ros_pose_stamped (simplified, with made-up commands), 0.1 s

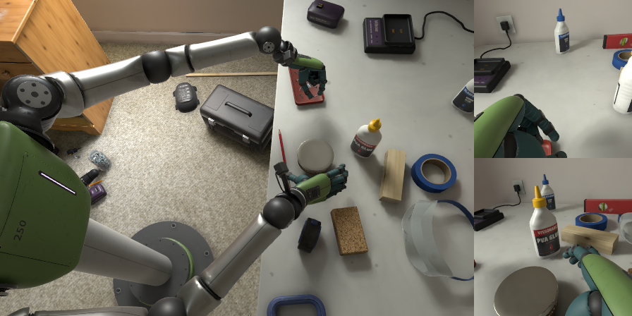R 683 178 51, 1 71 -71, 100 6 8, 96, tips 15 -36 106, 21 130 107, 4 131 108, -13 131 104, -31 125 83. L 714 420 81, 18 -46 -87, -95 -31 -3, 6, tips 15 -32 124, 15 -62 126, 6 -44 74, -10 -40 66, -22 -39 59. Camera 547 -175 903, -8 42 -90, 100 -1 -9
right_pose: {position: {x: 0.6829, y: 0.1781, z: 0.0506}, orientation: {x: -0.623, y: -0.682, z: -0.288, w: 0.253}}
right_gripper: {position: 0.0960}
right_thumb: {thumb_x: 0.0154, thumb_y: -0.0362, thumb_z: 0.1057}
right_index: {index_x: 0.0211, index_y: 0.1302, index_z: 0.1067}
right_middle: {middle_x: 0.0038, middle_y: 0.1306, middle_z: 0.1084}
right_ring: {ring_x: -0.0127, ring_y: 0.1311, ring_z: 0.1044}
right_little: {little_x: -0.0307, little_y: 0.1252, little_z: 0.0832}
left_pose: {position: {x: 0.7144, y: 0.4197, z: 0.0807}, orientation: {x: 0.781, y: -0.570, z: 0.217, w: 0.136}}
left_gripper: {position: 0.0060}
left_thumb: {thumb_x: 0.0154, thumb_y: -0.0318, thumb_z: 0.1244}
left_index: {index_x: 0.0155, index_y: -0.0620, index_z: 0.1257}
left_middle: {middle_x: 0.0064, middle_y: -0.0437, middle_z: 0.0743}
left_ring: {ring_x: -0.0101, ring_y: -0.0404, ring_z: 0.0663}
left_little: {little_x: -0.0215, little_y: -0.0394, little_z: 0.0590}

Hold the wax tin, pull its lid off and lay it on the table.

right_pose: {position: {x: 0.6849, y: 0.1942, z: 0.0359}, orientation: {x: -0.624, y: -0.681, z: -0.288, w: 0.252}}
right_thumb: {thumb_x: 0.0146, thumb_y: -0.0362, thumb_z: 0.1062}
right_middle: {middle_x: 0.0038, middle_y: 0.1307, middle_z: 0.1084}
right_ring: {ring_x: -0.0126, ring_y: 0.1304, ring_z: 0.1041}
right_little: {little_x: -0.0308, little_y: 0.1259, little_z: 0.0832}
left_pose: {position: {x: 0.7138, y: 0.3777, z: 0.0819}, orientation: {x: 0.760, y: -0.617, z: 0.171, w: 0.113}}
left_thumb: {thumb_x: 0.0150, thumb_y: -0.0318, thumb_z: 0.1244}
left_index: {index_x: 0.0155, index_y: -0.0618, index_z: 0.1257}
left_middle: {middle_x: 0.0063, middle_y: -0.0438, middle_z: 0.0744}
left_ring: {ring_x: -0.0101, ring_y: -0.0400, ring_z: 0.0661}
left_little: {little_x: -0.0214, little_y: -0.0394, little_z: 0.0586}
